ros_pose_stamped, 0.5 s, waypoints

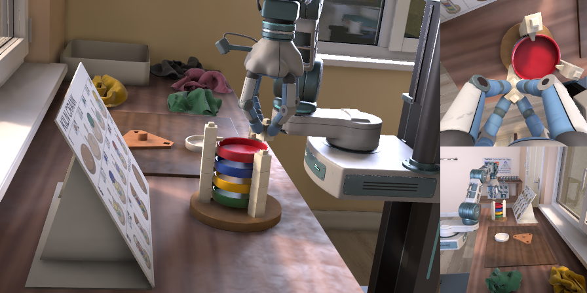R 392 406 207, 0 0 -100, -89 -45 0, 19, tips 0 -19 157, 20 0 157, 0 20 157, -18 0 158. Camera 650 1476 509, -15 -94 -31, -99 13 9
pose: {position: {x: 0.3920, y: 0.4065, z: 0.2072}, orientation: {x: -0.852, y: 0.524, z: 0.000, w: 0.001}}
gripper: {position: 0.0192}
thumb: {thumb_x: 0.0000, thumb_y: -0.0187, thumb_z: 0.1569}
index: {index_x: 0.0197, index_y: 0.0000, index_z: 0.1571}
middle: {middle_x: 0.0000, middle_y: 0.0195, middle_z: 0.1568}
ring: {ring_x: -0.0180, ring_y: 0.0000, ring_z: 0.1576}

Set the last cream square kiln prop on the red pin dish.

pose: {position: {x: 0.3924, y: 0.4068, z: 0.1813}, orientation: {x: -0.851, y: 0.524, z: 0.000, w: 0.001}}
gripper: {position: 0.0039}
thumb: {thumb_x: 0.0000, thumb_y: -0.0124, thumb_z: 0.1540}
index: {index_x: 0.0077, index_y: -0.0020, index_z: 0.1511}
middle: {middle_x: -0.0020, middle_y: 0.0101, middle_z: 0.1519}
ring: {ring_x: -0.0060, ring_y: -0.0020, ring_z: 0.1512}
